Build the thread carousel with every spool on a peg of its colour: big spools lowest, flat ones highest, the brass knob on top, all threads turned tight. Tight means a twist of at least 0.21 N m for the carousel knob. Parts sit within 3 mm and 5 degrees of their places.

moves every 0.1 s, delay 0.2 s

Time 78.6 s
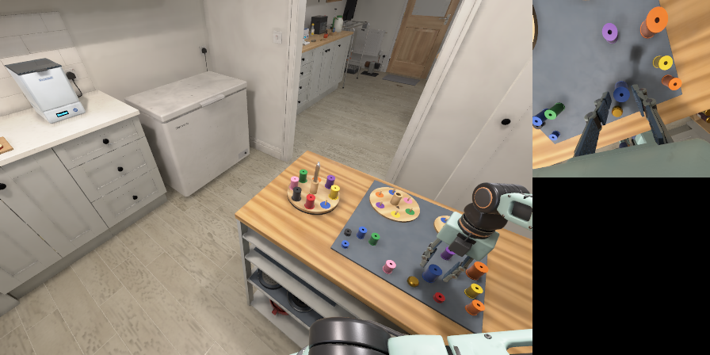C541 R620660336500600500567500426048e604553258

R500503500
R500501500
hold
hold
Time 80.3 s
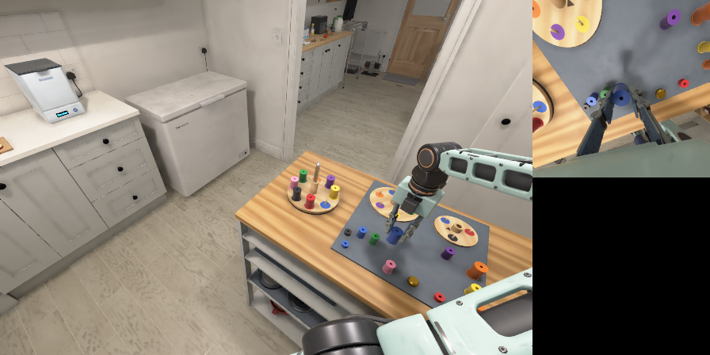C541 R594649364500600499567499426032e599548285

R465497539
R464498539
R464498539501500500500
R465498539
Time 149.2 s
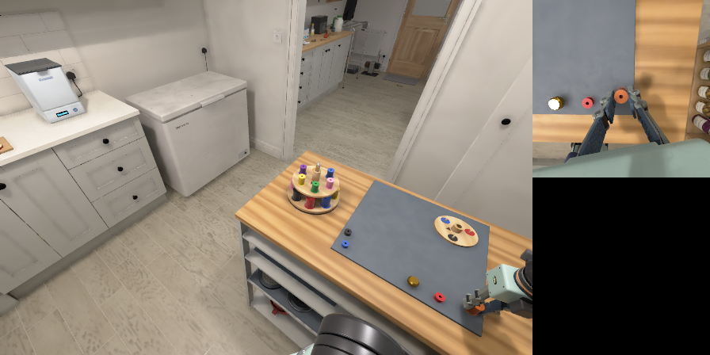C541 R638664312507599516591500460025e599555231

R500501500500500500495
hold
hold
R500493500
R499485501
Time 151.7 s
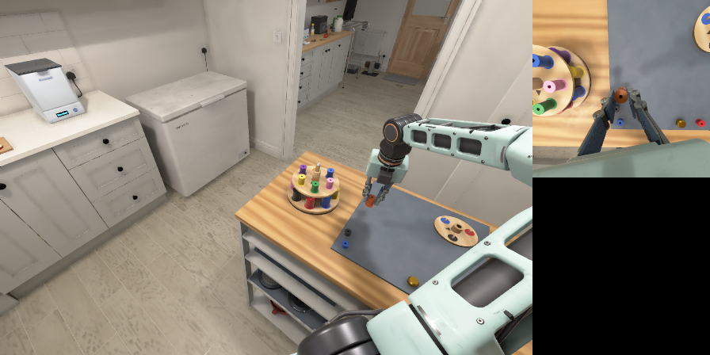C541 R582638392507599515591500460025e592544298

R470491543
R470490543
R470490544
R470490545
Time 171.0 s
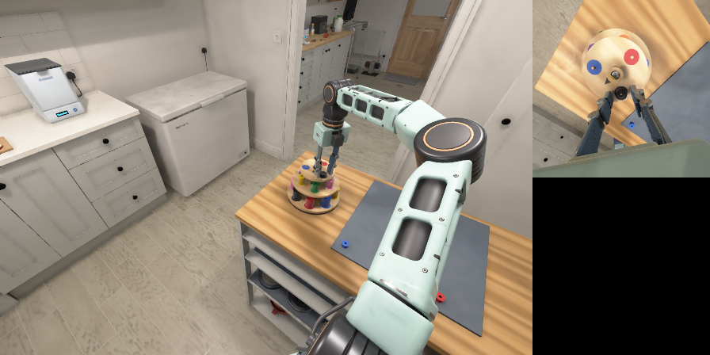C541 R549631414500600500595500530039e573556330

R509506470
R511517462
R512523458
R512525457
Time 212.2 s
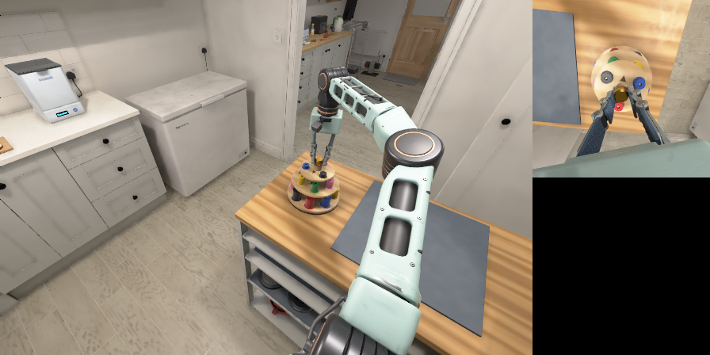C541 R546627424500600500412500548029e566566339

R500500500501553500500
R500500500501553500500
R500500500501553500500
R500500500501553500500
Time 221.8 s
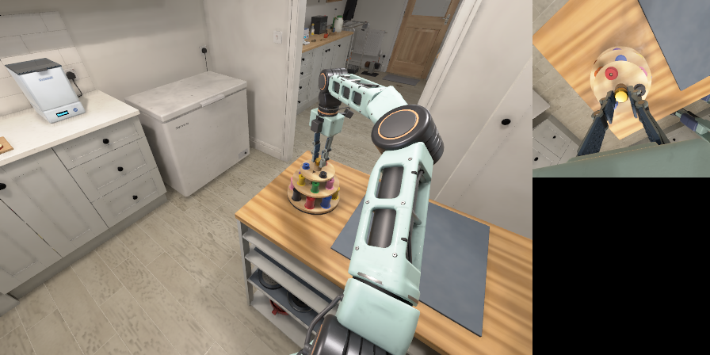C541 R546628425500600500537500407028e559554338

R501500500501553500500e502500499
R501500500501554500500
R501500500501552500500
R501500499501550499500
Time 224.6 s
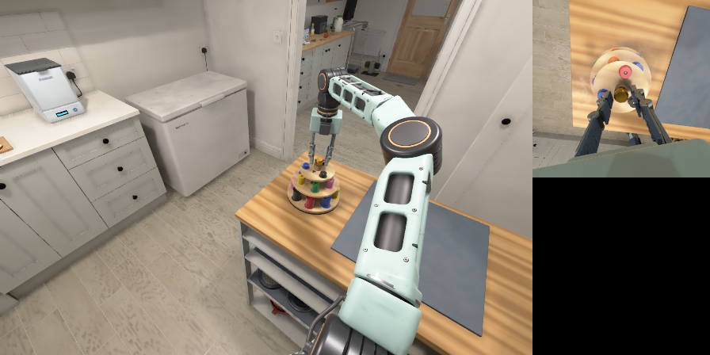C541 R546627425500600500600500494040e563561338

R500500500499447500500
R500500499499447500500
R500501500499447500500
R500500500499447500500
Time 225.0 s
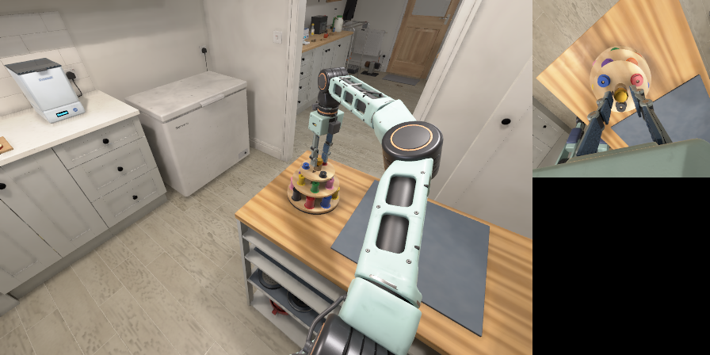C541 R546628425500600500573500568040e564563339

R500500500500448500500
R500500500500448500500
R500500500499451500500
R499500501499469500500
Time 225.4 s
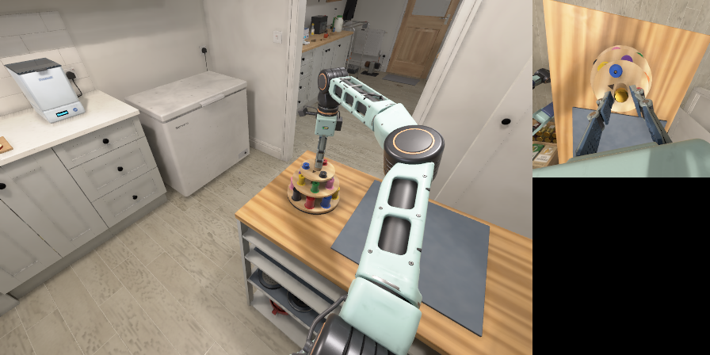C541 R546628424500600500503500600040e566565339

R499500500500490500500
R500500500
R501500500500500500484
R500500500500500500500
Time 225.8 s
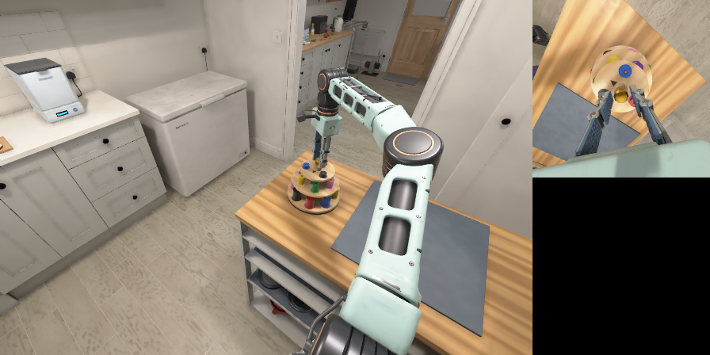C541 R546628425500600500476500597040e565566339

hold
hold
hold
hold
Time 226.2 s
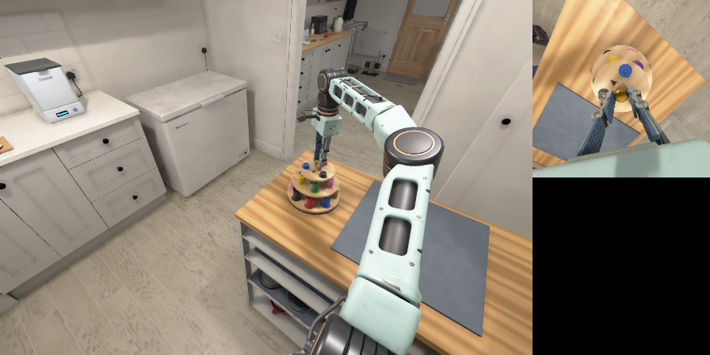C541 R546628424500600500475500597028e565566339

R500499500500504500494
R500499500500522500500
R500499500501541500500
R500500500501550500500
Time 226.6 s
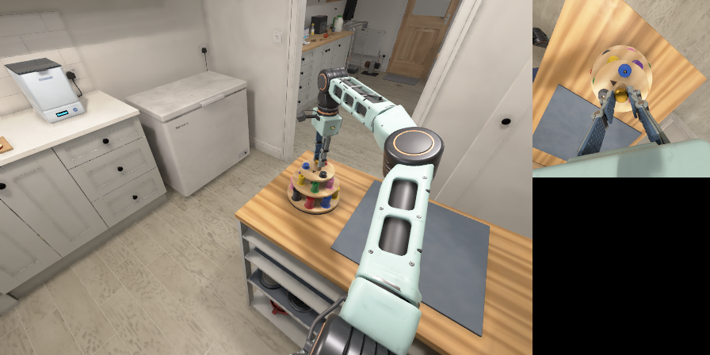C541 R546628424500600500489500599028e565565339

R500500500501552500500
R500500500501552500500
R500500500501552500500
R500499500501551500500
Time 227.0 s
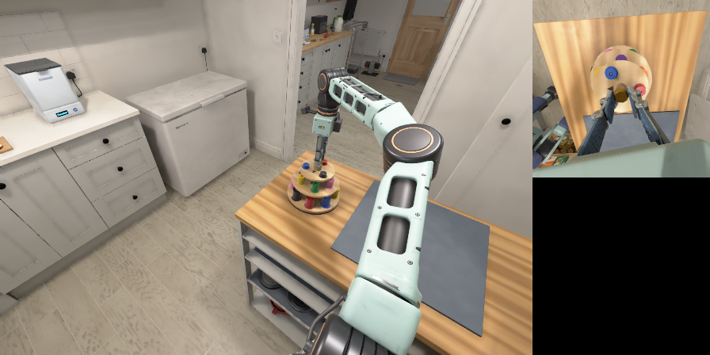C541 R546628424500600500562500578028e565563339

R500500500501552499500
R500500500501551499500
R500499500501551500500
R500499500501551500500
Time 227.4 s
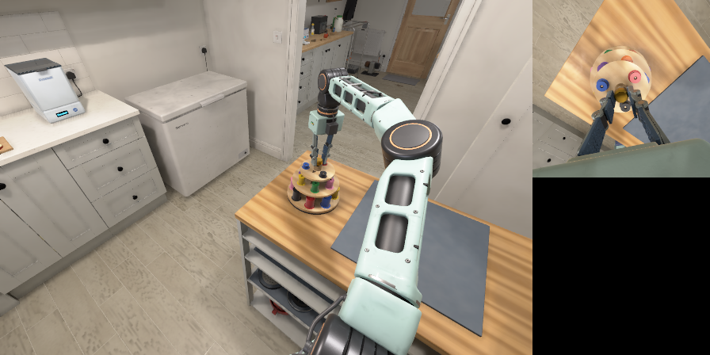C541 R546628425500600500599500511028e564561338

R500500500500552500500
R500499500500551500500
R500499500501552499500
R501499500501553499500
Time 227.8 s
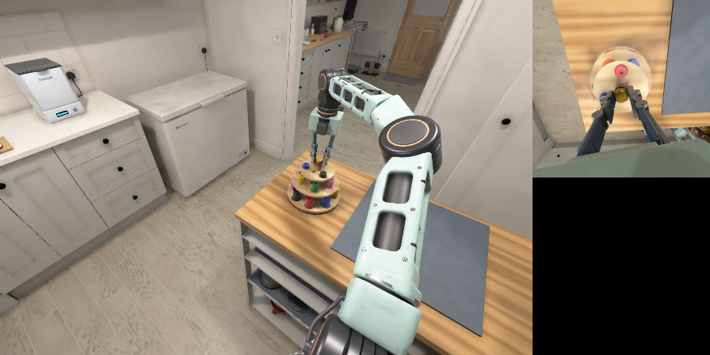C541 R546628425499600500579500438028e562559338

R501499500501552500500
R501499500500551500500
R501500500501552500500
R500500500501552499500
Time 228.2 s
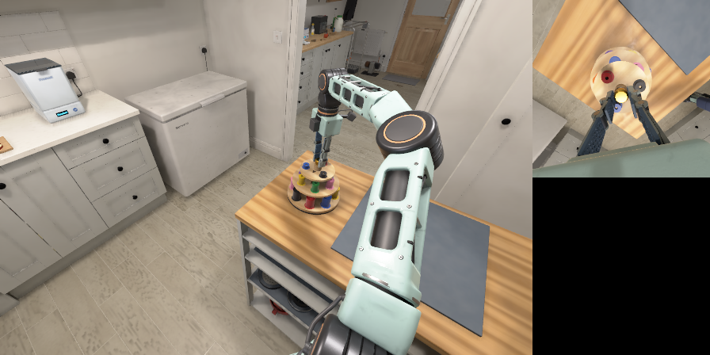C541 R546628425500600500511500401028e560557338

R500500500501553499500
R499500500500553500500
R500499500501550500504
R501499500501531500500
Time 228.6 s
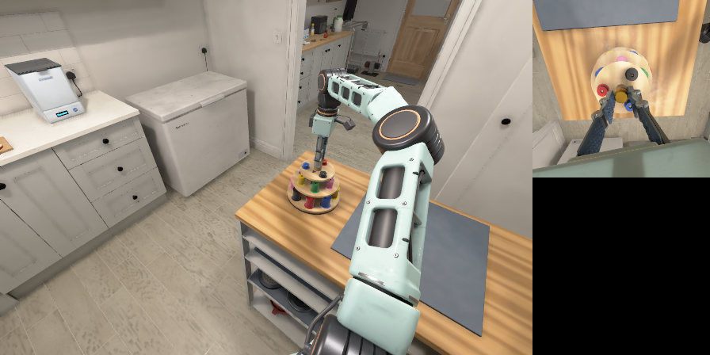C541 R546628425500600500438500421029e558554338

hold
R500499500500503500500
R500499500500501500500
hold
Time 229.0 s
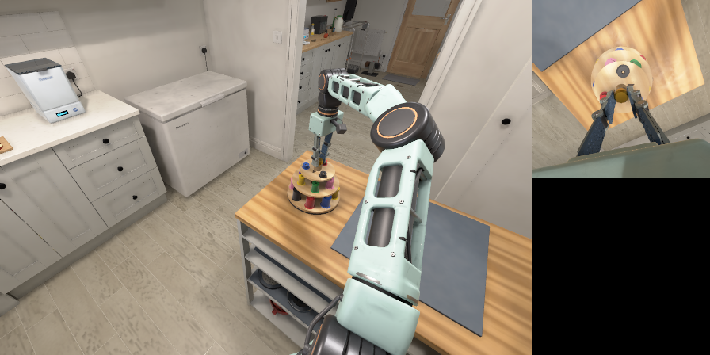C541 R546628424500600500419500441028e558553337

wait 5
R500498500500500500517
hold
hold
R500501500
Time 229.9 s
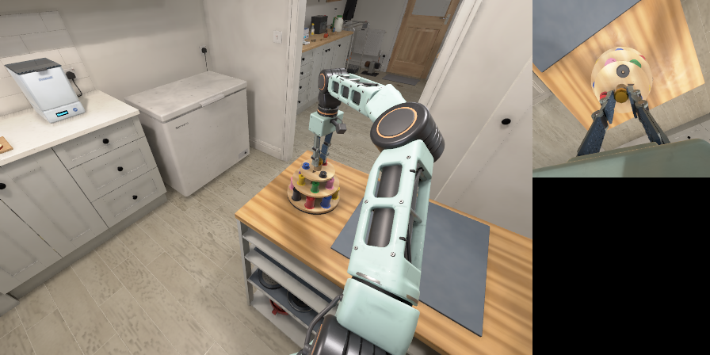C541 R546627425500600500419500441036e558553337

R500501500
hold
R500495500
R500487500
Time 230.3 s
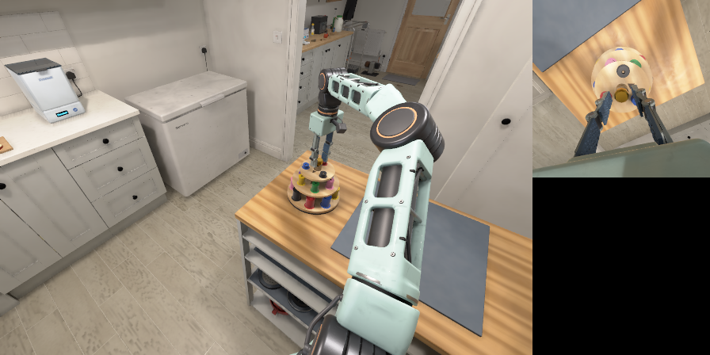C541 R546628425500600500419500441045e558553337

R499478497
R499471493
R499469483500500500540
R497473468500500500540e510465471
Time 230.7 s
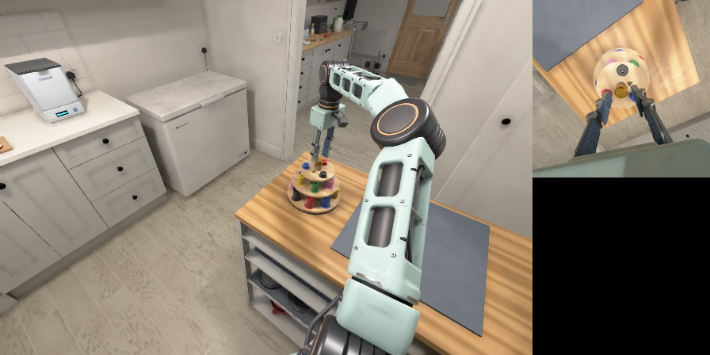C541 R546619423500600500419500441045e557550336

R495479457500500500540e513459462
R494483451499500500540e512461457
R495488456499500501540
R496492469499500501531
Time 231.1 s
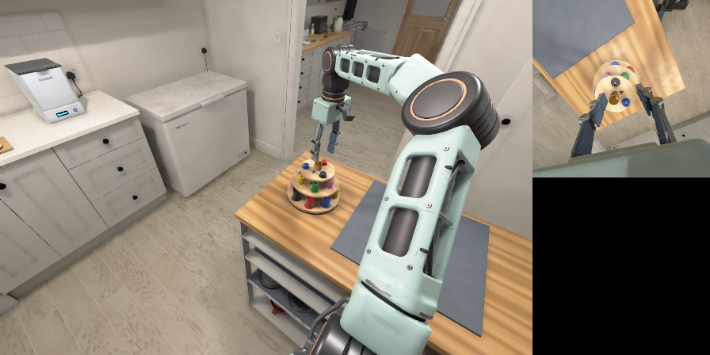C541 R544609406501600501419501441079e562533320

R498496483
R499499494
R500500499
hold
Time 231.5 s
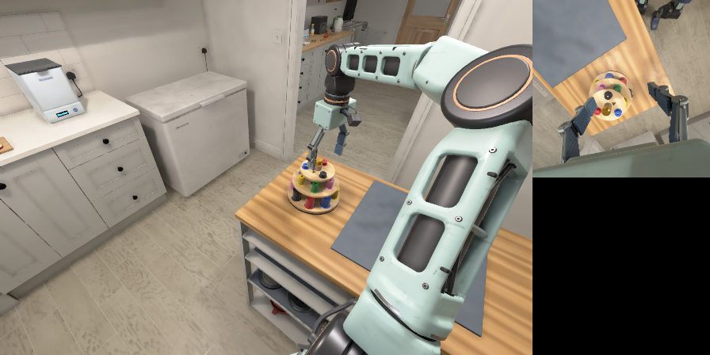C541 R543607397500600501419500441110e563527312

hold
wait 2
R500501501
hold
hold
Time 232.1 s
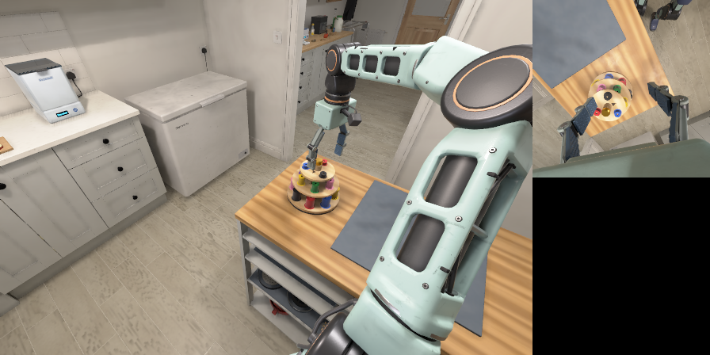C541 R543607397500600500419500441110e563528312

hold
hold
hold
hold
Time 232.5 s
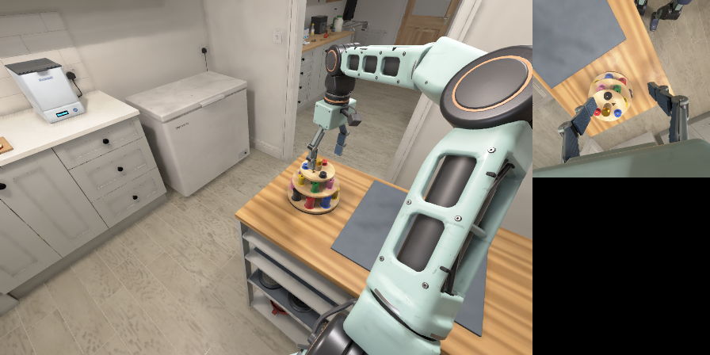C541 R543607397500600500419500441110e563528312

hold
hold
hold
hold
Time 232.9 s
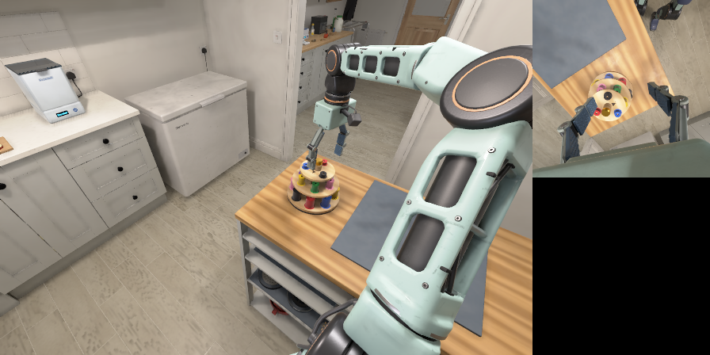C541 R543607397500600500419500441110e563528312

done
